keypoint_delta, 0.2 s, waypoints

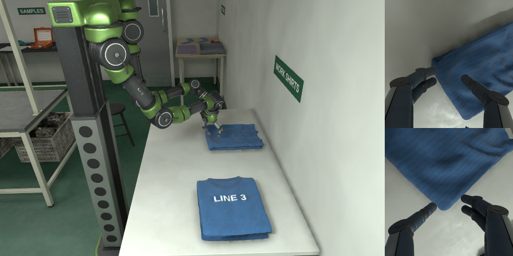R 105 823 1405, 26 97 1, 83 -22 -52, 46, tips 0 -32 145, 12 31 146, -12 31 146. L 96 822 1601, 19 98 1, 87 -17 -47, 45, tips 0 32 146, 12 -30 147, -12 -31 146. Base. Camera 927, -1 49 87, 100 3 0

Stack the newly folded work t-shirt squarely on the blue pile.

R490508503492501490501499508t500500500i500500500m500500500 L489508495506499508490501494t500500500i500500500m500500500
